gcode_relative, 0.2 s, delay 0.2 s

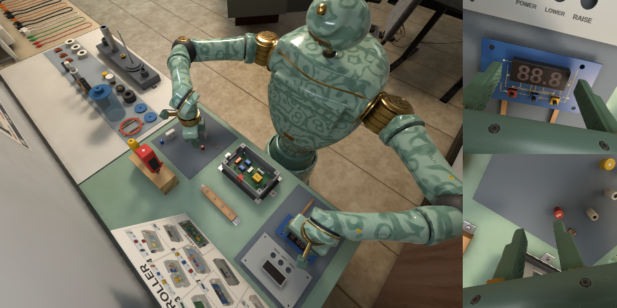R 517 -203 968, 0 1 -100, -66 -75 -1, 32. L 514 284 905, 0 0 -100, 0 -100 0, 86. Base. Camera 739 198 1616, -36 -35 -86, -70 72 0

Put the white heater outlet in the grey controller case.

T1 G91 G1 X6.6 Y-52.1 Z-5.5 A0.0 B-0.1 C12.2 S32.2
